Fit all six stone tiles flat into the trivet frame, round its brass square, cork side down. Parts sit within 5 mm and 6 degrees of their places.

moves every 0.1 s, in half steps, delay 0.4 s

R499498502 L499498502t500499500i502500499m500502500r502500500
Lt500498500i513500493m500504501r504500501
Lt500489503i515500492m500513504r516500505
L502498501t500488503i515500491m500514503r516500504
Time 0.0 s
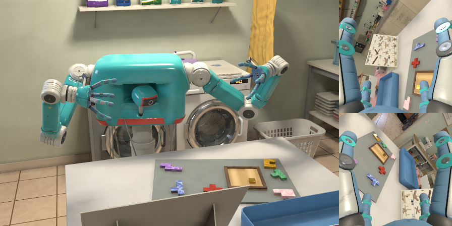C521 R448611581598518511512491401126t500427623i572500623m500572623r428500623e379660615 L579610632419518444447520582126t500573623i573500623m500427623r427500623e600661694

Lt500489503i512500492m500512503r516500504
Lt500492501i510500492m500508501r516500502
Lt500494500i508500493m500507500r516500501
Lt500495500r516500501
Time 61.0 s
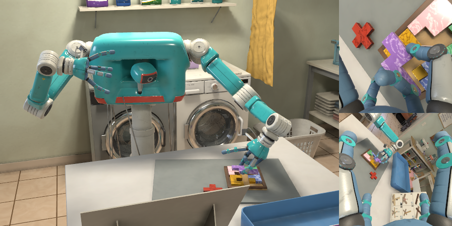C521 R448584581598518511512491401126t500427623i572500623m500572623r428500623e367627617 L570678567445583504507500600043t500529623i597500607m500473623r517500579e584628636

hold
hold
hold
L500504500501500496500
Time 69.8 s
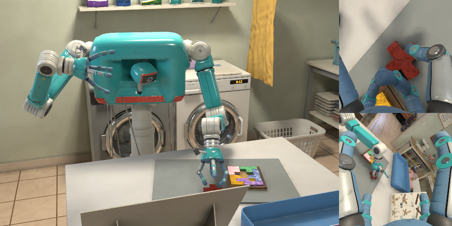C521 R447584581598518511512491401126t500427623i572500623m500572623r428500623e367627617 L539683554497580441400500505043t500528623i597500607m500472623r517500579e555658655

Lt500520500m500486501
Lm500488500
Lm500489499
hold
hold
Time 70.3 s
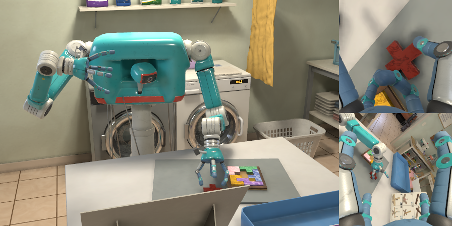C521 R447584581598518511512491401126t500427623i572500623m500572623r428500623e367627617 L539683554497580441400500505074t500547624i597500607m500460625r517500579e555658655

hold
hold
L500508503
L499518504
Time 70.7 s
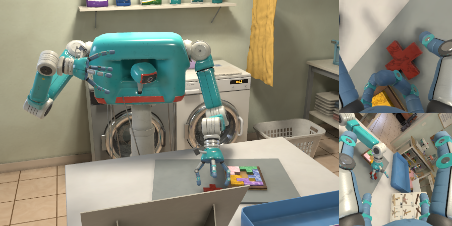C521 R447584581598518511512491401126t500427623i572500623m500572623r428500623e367627617 L539683554497580441400500505088t500551623i597500607m500450624r517500579e556658655

L499522504
L500520503
L499514502
L499506502
hold
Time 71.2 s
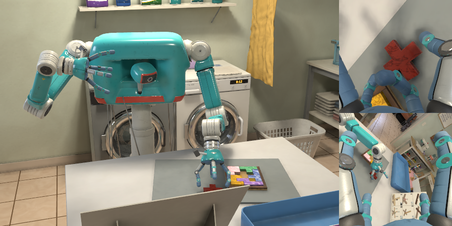C521 R447584581598518511512491401126t500427623i572500623m500572623r428500623e367627617 L539686555497580441400500505088t500551623i597500607m500449624r517500579e555659656

L500498503
hold
hold
hold
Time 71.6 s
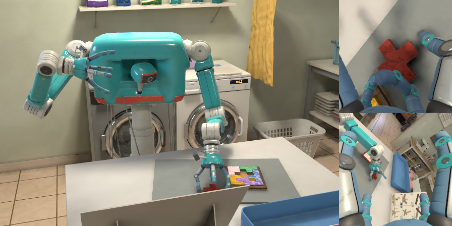C521 R447584581598518511512491401126t500427623i572500623m500572623r428500623e367627617 L538689555497580441400500505088t500551623i597500607m500449624r517500579e555659657

Lt500489500m500511500
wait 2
L500498500
Lt500498500m500503499
Lt500497499m500505499
Lt500495499m500506498
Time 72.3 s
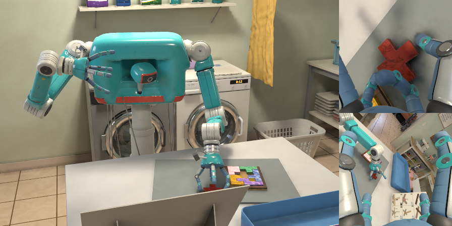C521 R447584581598518511512491401126t500427623i572500623m500572623r428500623e367627617 L539689555497580440400500505071t500542623i597500607m500458624r517500579e555659657

Lt500494499m500506498
Lt500494499m500507498
Lt500493499m500508499
hold
hold
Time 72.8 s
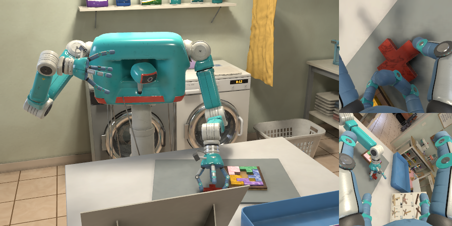C521 R447584581598518511512491401126t500427623i572500623m500572623r428500623e367627617 L539689555497580441400500505068t500540623i597500607m500460623r517500579e555659657

L500486503
L502472504
L513460509
L528454520
L552456540e543498529
L573462555
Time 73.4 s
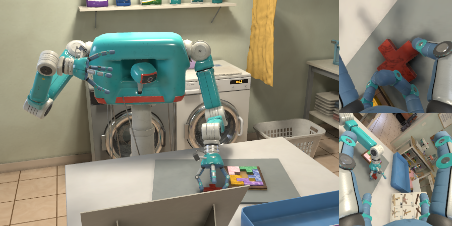C521 R447584581598518511512491401126t500427623i572500623m500572623r428500623e367627617 L539688555497580440400500505067t500539623i597500607m500459623r517500579e555659656

L583474563
L583484563500502500500
L583494563
L582502561500502500500
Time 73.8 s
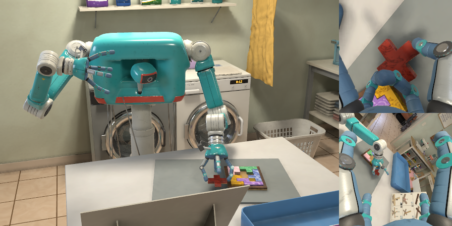C521 R447585581598518511512491401126t500427623i572500623m500572623r428500623e367627617 L547679561497580441400500505067t500539623i597500607m500459623r517500579e563658662

L564514548
L544522534
L522524518
L507518507
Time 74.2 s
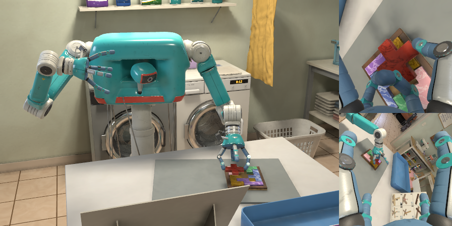C521 R447584581598518511512491401126t500427623i572500623m500572623r428500623e367627617 L565677574497580441400501506067t500539623i597500607m500459623r517500579e573657677

L499508502
hold
L500498500
hold
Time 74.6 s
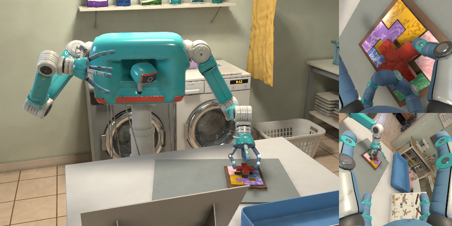C521 R448584581598518511512491401126t500427623i572500623m500572623r428500623e367627617 L573682580496580441400500506067t500539623i597500607m500459623r517500579e575657682

hold
hold
L498498503
L494500505500498500500
L496502505
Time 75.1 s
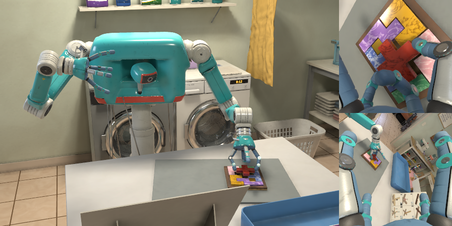C521 R447584581598518511512491401126t500427623i572500623m500572623r428500623e367627617 L573683580497580441400500506067t500539623i597500607m500459623r517500579e574657683

L498504503
Le505498504
hold
hold
hold
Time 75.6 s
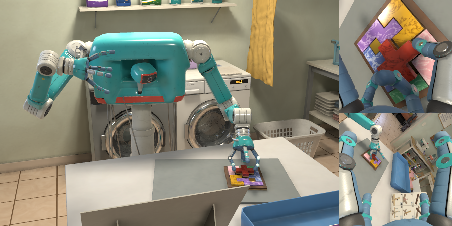C521 R447584581598518511512491401126t500427623i572500623m500572623r428500623e367627617 L573684581497580441400500505067t500539623i597500607m500459623r517500579e573657683

hold
L502498501
L502500501497498500500
L500504500
L499506502
hold
